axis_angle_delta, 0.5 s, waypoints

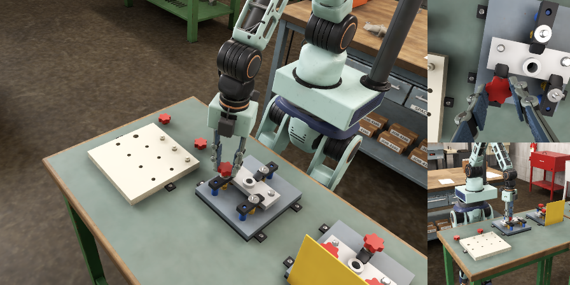R 449 43 967, 0 0 -100, -44 90 0, 34. Base. Camera 907 434 1543, -55 -53 -65, -73 68 7

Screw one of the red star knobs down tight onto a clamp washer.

position: 0.0 0.0 0.0; rotation: 0.09 -0.04 0.99 0.1; gripper: 5.3
